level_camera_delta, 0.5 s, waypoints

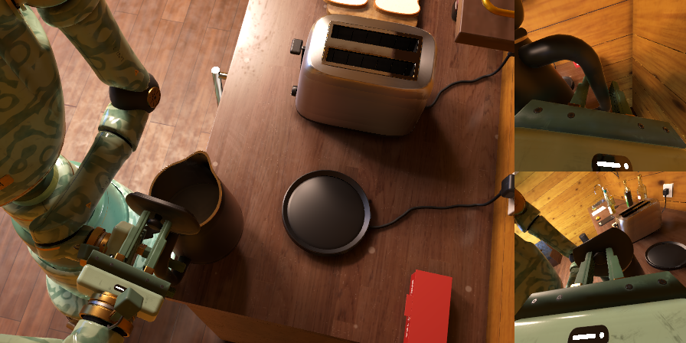R -157 717 211, 32 18 93, 90 25 -36, 23. L -156 890 167, 92 19 -33, -38 45 -81, 36. Camera 1045, -1 93 38, 100 2 0

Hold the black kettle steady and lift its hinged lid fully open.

R499503499499500501541 L500496500503500498464
